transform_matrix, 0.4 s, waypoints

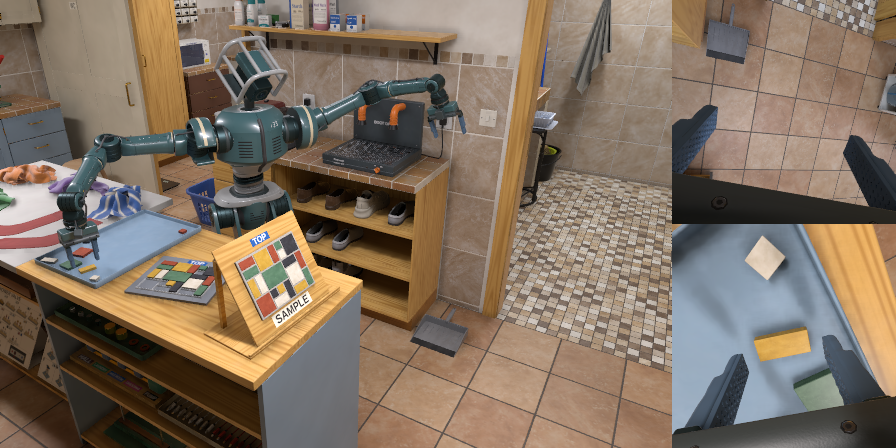R 272 -693 906, 0 0 -100, 24 -97 0, 65. L 417 693 1183, 13 34 -93, 85 45 28, 110. Base. Camera 1971 -665 1756, -79 43 -44, 48 88 0
right matrix: 0.970 0.242 0.004 0.272 0.242 -0.970 -0.001 -0.693 0.004 0.002 -1.000 0.906; gripper: 0.065
left matrix: -0.517 0.846 0.129 0.417 0.824 0.451 0.342 0.693 0.231 0.283 -0.931 1.183; gripper: 0.110
base: 0.000 0.000 0.000

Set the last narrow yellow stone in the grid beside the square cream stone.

right matrix: 0.971 0.238 0.001 0.269 0.238 -0.971 0.003 -0.692 0.002 -0.002 -1.000 0.883
